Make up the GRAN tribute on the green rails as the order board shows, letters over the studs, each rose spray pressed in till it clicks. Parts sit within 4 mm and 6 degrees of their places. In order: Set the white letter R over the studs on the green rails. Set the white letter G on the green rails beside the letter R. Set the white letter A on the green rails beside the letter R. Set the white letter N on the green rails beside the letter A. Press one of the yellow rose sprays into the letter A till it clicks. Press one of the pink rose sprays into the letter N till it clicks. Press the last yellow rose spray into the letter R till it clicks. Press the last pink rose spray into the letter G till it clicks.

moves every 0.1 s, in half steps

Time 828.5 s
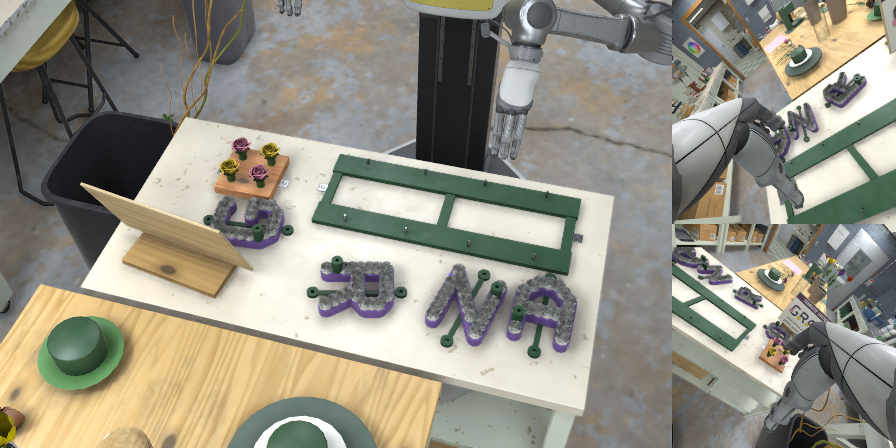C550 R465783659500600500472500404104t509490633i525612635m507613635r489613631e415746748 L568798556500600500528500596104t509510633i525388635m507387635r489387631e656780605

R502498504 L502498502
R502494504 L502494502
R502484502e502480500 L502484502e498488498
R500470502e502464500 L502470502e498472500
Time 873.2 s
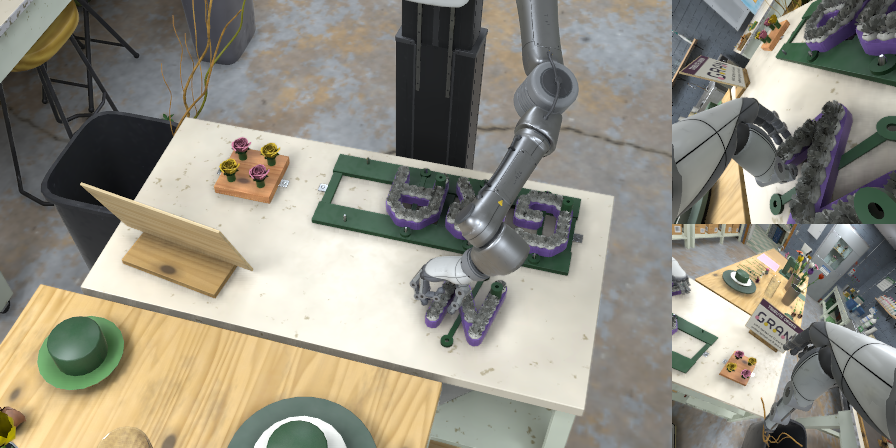C550 R436750642500600500461500408104t509490633i525612635m507613635r489613631e397714737 L534860496490598482587500451041t514478634i526421636m507421635r489456571e589783567

hold
Lt501497500i500504500m500503500
Lt501493500i500508500m500507500
Lt502490500i499510500m500510500
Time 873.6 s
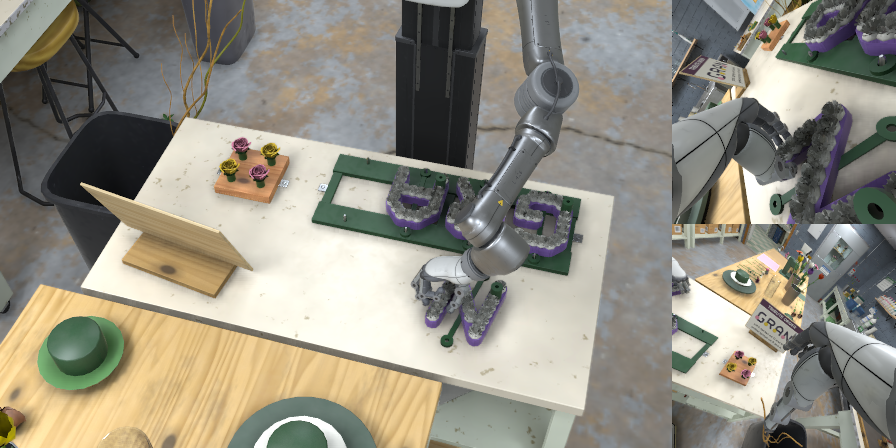C550 R436750642500600500461500408104t509490633i525612635m507613635r489613631e397714737 L534860496490598482587500451031t515474634i526427636m507425635r489456571e589784567

Lt501494500i499506500m500505500
Lt500501500i500502500m500501500
Lt501489497i499506498m499505498r500500499
Lt502476493i498512496m499510496r500500497
Lt503468489i498515495m499514494
L502488504t503469489i498515495r500500497
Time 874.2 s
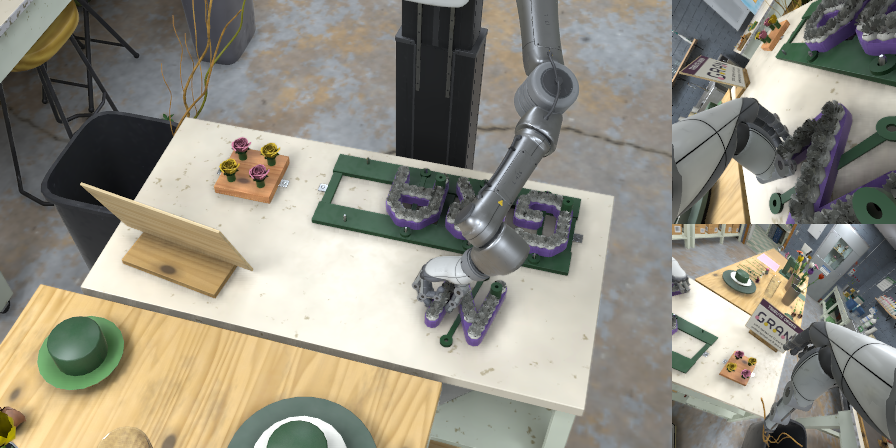C550 R436750642500600500461500408104t509490633i525612635m507613635r489613631e397714737 L534860496490598482587500451026t515471634i525429635m507429635r489456569e589784567

L502472504t503469489i498516495m499515494r500500497
L500450506t503469489r500500497e526476493
L494428514t503469489r500499497e542468491
L479418535500498500500t503470489m500513495r500499497e560470497
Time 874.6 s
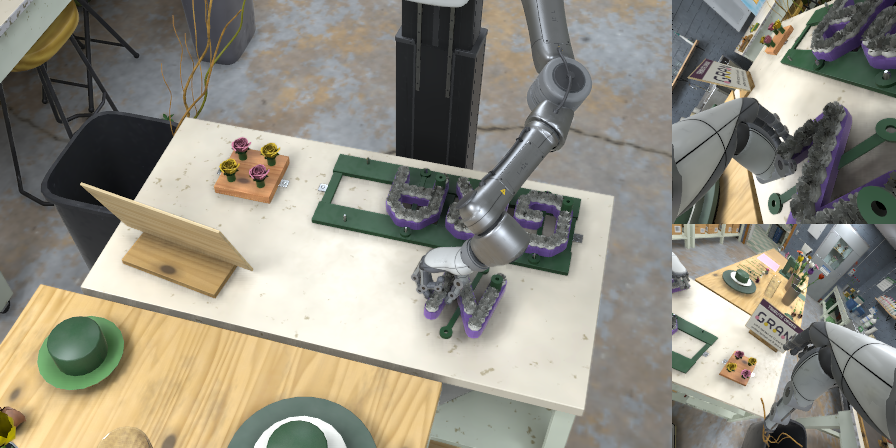C550 R436750641500600500461500408104t509490633i525612635m507613635r489613631e397714737 L533851497490598482587499451026t515471634i525429635m506429635r489456565e597780566

L458426567502496498500t502471490r500499497
L440448596502494498500t502471490i498515495r500499497
L429472610504492498500t502472490
L423492616504490498500t502472491m499512496r500499498
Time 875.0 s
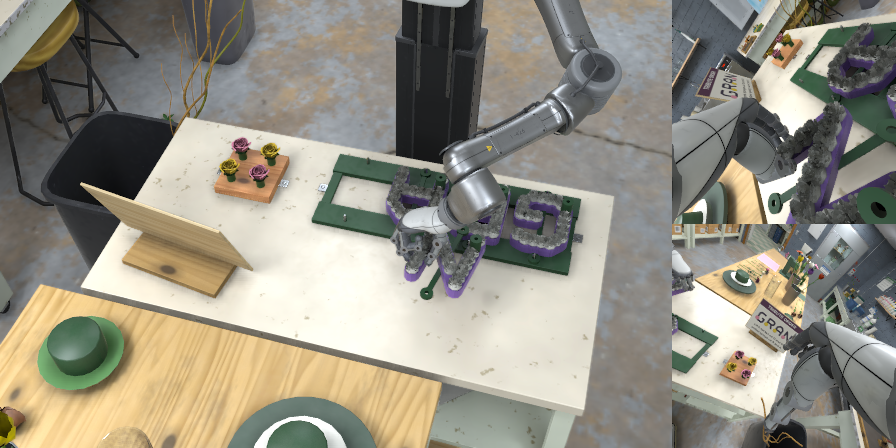C550 R436750642500600500461500408104t509490633i525612635m507613635r489613631e397714737 L522840514493598482589498455026t515471634i525429635m507429635r489455561e610777567

L421498614504490498500t502472491r500499499e502506502
L421500614504492500500t502472491e490508500
L423498614502492500500t502473491
L423498616502492498500t501473491i499514496
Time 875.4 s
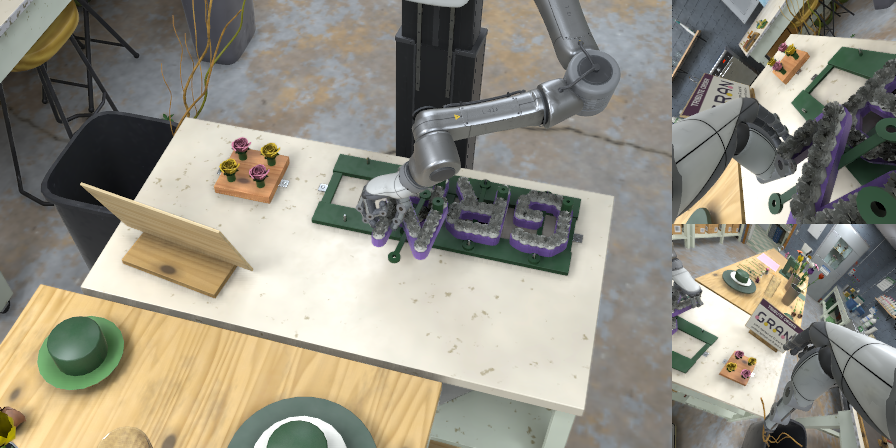C550 R436750642500600500461500408104t509490633i525612635m507613635r489613631e398714737 L505840538496598483592497461026t515471634i525429635m506429635r489454560e609779568

L425498616504492498500t501473491
L425498614504492498500t501473491
L425500612504490498500t501473491
L433510604502492498500t501474492
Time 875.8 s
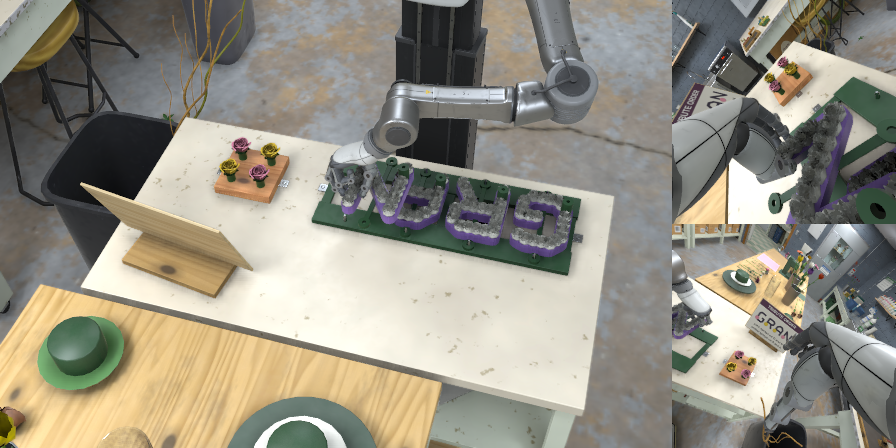C550 R436750642500600500461500408104t509490633i525612635m507613635r489613631e398714737 L489841562499599485594496467026t515471634i526430636m506429635r489454560e599785568

L442522587502494498500t501474492m500511496
L460534563502496500500t501474492i498513496
L479538535t501474492
L496530514500498500500t501474492
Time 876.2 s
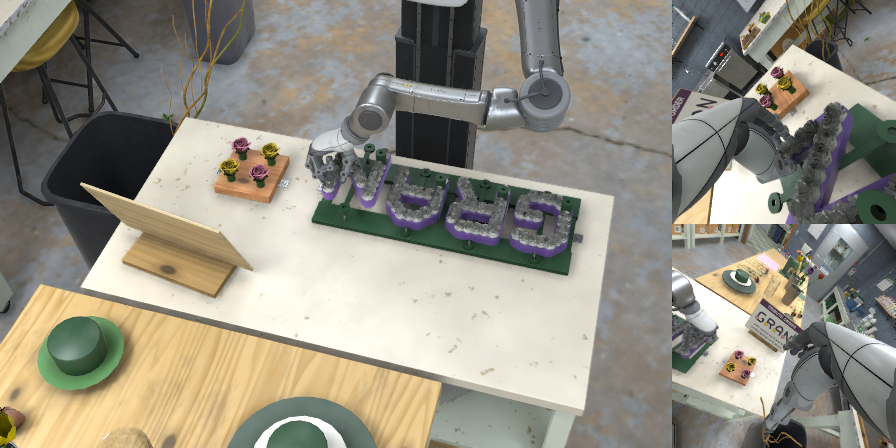C550 R435750642500600500461500408104t509490633i525612635m507613635r489613631e398714737 L479847575500599486595495470026t515471634i526430636m507429635r489454560e590794572

L502514504t501475492
L504502502t500475492
Lt500475492
Lt500475492
